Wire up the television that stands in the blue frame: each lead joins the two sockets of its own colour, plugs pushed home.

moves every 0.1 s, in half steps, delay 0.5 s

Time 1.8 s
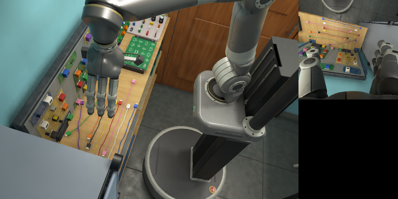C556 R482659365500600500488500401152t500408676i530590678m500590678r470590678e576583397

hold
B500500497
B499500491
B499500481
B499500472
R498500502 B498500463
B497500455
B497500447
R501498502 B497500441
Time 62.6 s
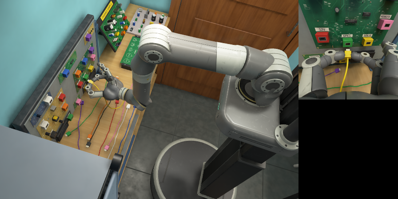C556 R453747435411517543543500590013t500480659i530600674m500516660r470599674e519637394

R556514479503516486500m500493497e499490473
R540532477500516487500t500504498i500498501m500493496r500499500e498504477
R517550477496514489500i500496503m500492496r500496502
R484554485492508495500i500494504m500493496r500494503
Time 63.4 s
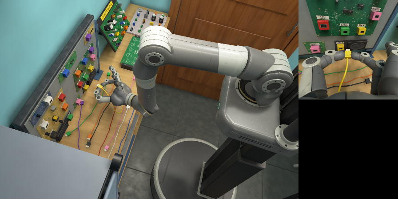C556 R466751431418525552552494585013t500479659i530607670m500516660r470606670e518636389

Ri500496502r500495502
R500500500i500495502r500495502
Rt500504498i500498501m500494497r500499501
Ri500503498r500504498
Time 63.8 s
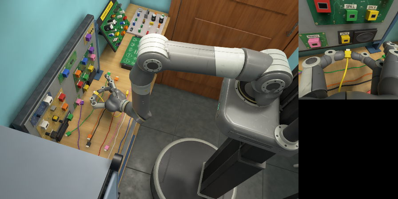C556 R459762429420528553555499584013t500479659i530602673m500516660r470602673e518643389

R503502501i500507497r500507497
R503506501i500508496r500507496
R494508502r500506497
R482506504
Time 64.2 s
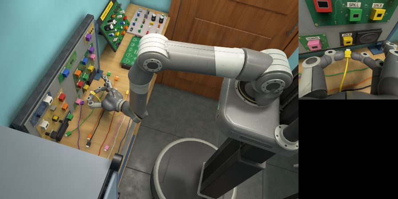C556 R456762429420529552554500584013t500479659i530599674m500516660r470598675e518643390

R477500506t500503499i500502499
R477496508
R485492505
R494490502500498500500
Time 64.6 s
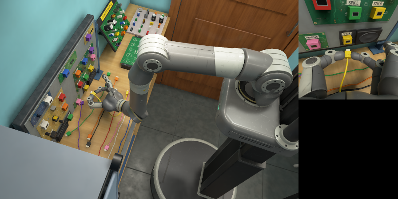C556 R456763429420530552554500584013t500479659i530604672m500516660r470604672e518644390

R501490502500494500500
R501490504500492500500
R499488504501490502500
R499488503501490504500
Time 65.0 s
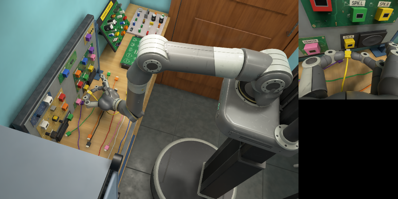C556 R451763430420529552554500584013t500479659i530606670m500516660r470606671e518645390

R501494502506490511500
R503500503509490520500
R508506499508494516500t500503498m500499501r500500499
R512506498t500503498i500498501m500500501r500499500
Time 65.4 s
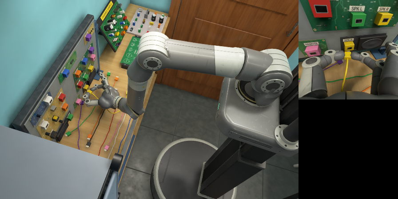C556 R451761431418529549551500586013t500479659i530607670m500516660r470606671e518643391

Rt500505500i500518486m500499503r500519486
Rm500498502
Rt500504501i500516488m500497502
R504500499t500494500m500509500
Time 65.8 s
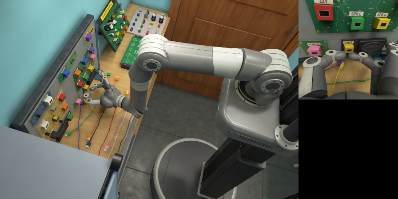C556 R451760432412519543544500590005t500482658i530607670m500510657r470606671e518647394

R519498495499502498500t500488500m500514500r500501499
R538498494498508494500
R556498495493516488500
R568498499487526481500t500497500
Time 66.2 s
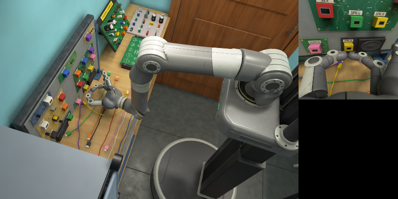C556 R452760431411517543544500590001t500485658i530618662m500510660r470620661e518650394

R576496509480536475500
R576496517476542470500
R575498524471546468500
R568500528467546469500
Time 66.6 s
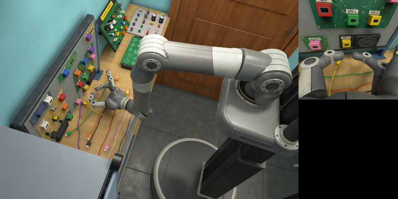C556 R459760430414521547548500588021t500477658i530625657m500521660r470624657e518648394

R560500531464546473500
R557502533463548473500
R550506531463548475500
R541510530463546480500
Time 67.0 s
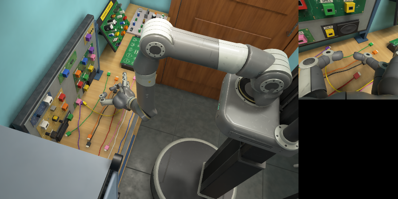C556 R474760432432541561567501574025t500475658i530625657m500523660r470625657e519633395

R534516530460546485500e532478569
R527522526462546488500e533496578
R519534523466540493500
R512540515471532498500
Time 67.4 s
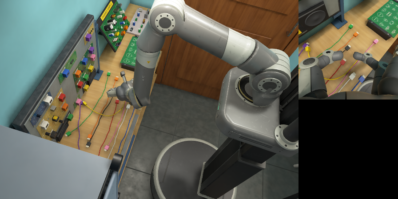C556 R489761439466568565589500546025t500475658i530625657m500523660r470625657e525616405

R508538510480524499500
R504532505487514500500
R501518502
hold
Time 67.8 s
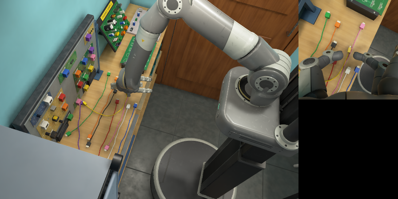C556 R498766446498589547600497509025t500475658i530625657m500523660r470625657e531611418

hold
hold
R500516500
R499532503500502500500
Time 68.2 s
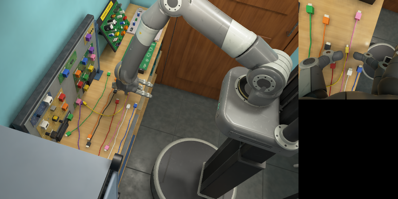C556 R500774447505594534600497494025t500475658i530625657m500523660r470625657e534618429

R498538501
R500538500500502500500
R503530501
R501518502
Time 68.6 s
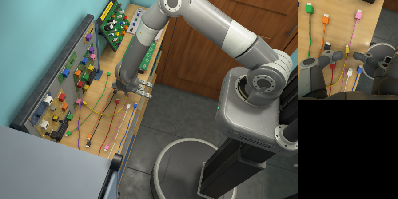C556 R500774447505594534600497494025t500475658i530625657m500523660r470625657e534618430

R500510500
R500502500500500500500
hold
hold
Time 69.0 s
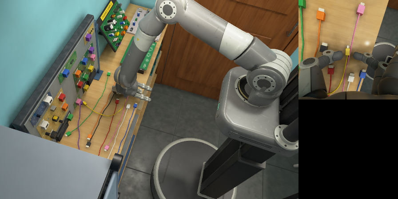C556 R500782447506594534600496493025t500475658i530625657m500523660r470625657e532625429

R500500500t500506500m500496500
Rt500507500m500495500
Rm500495500
Rm500495500
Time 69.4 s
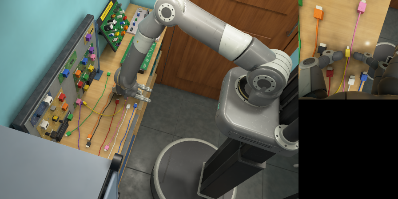C556 R500785447506594534600496493025t500475658i530625657m500523660r470625657e532628429

Rt500503500m500495500
Rm500495500
Rt500503500m500495500
Rt500500499m500499499
Rt500501498i500496503m500497497r500497503
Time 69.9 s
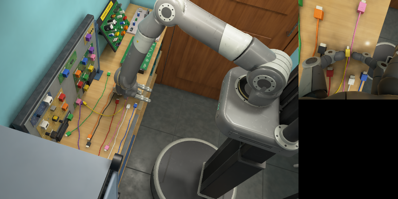C556 R500785447506594534600496493017t500479658i530625657m500520660r470625657e532628429

Rt500502497i500493506m500495496r500493506
Ri500493506m500495497r500493506
R498494501t500503499i500492506r500492506
R495488504i500492506r500492506
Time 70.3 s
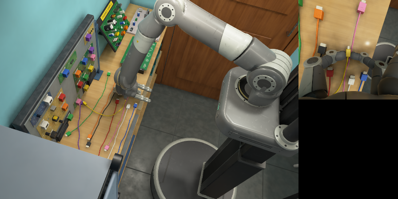C556 R500785447506594534600496493009t500482659i530625657m500515661r470625657e532628429

R488490509i500492506r500492506
R484496510i500492505m500495499r500492505
R486504509i500492505r500492505
R491510505i500492505r500493504
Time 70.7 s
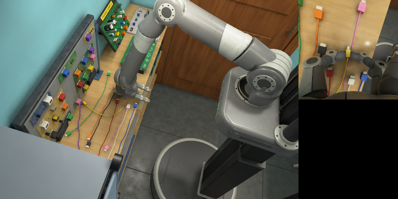C556 R500785447506594534600496493008t500482657i530619662m500514659r470619662e532628429

R496508501t500503499i500492505r500492504
Ri500493504m500494497r500493504
R500500500r500494503
Rr500495502
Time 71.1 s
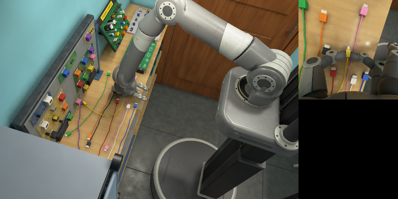C556 R498783449506594534600497493008t500483657i530611668m500514659r470612668e532627430

Rm500496498r500497501
Rt500501500i500501500m500499500r500499500
Rt500499500m500501500r500501500
Rt500498500m500502500
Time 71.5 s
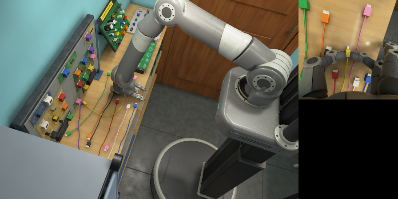C556 R496784450506594534600496493008t500483658i530602673m500514660r470602673e532629430

Rt500496500m500503500
Rt500495500m500504500
Rt500493500i500511493m500507500r500511493
Ri500517489r500516490
Ri500515490r500516489
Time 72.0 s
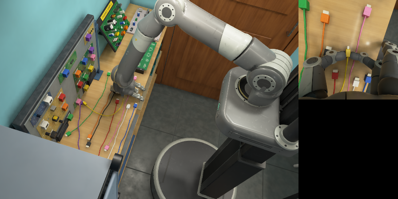C556 R496784450506594534600496493009t500482658i530600675m500514660r470600674e532629431

Ri500511491r500514489
Ri500508493r500510492
Ri500509493
hold
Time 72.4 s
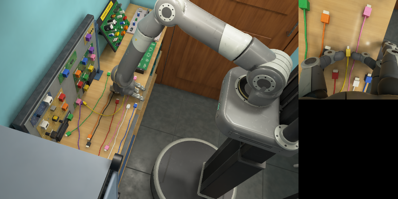C556 R496784450506594534600496493018t500477658i530601674m500519660r470602673e532629431

R500504500r500501499
R500510500i500501499
R500514500
R500518500
